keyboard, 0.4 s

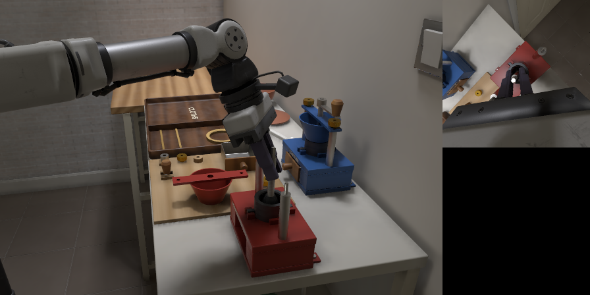R 85 322 574, 39 91 -15, -36 0 -93, 14. Camera 1328, 0 44 90, 100 1 0

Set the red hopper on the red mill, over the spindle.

> z21
